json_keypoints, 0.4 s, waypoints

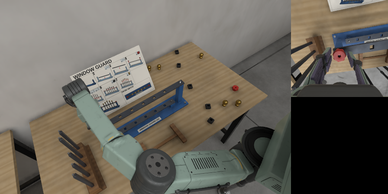R 790 203 204, 0 0 -100, -50 -86 0, 47. Base. Camera 350 318 874, 43 -42 -80, -78 -62 -9
{"arm": {"points": [790.0, 202.8, 324.4, 806.9, 232.0, 204.4, 773.0, 173.7, 204.5]}, "base": [0.0, 0.0, 0.000]}

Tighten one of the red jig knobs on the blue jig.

{"arm": {"points": [790.6, 202.5, 324.3, 796.2, 212.1, 204.3, 784.8, 192.8, 204.3]}, "base": [-0.7, -0.3, 0.000]}
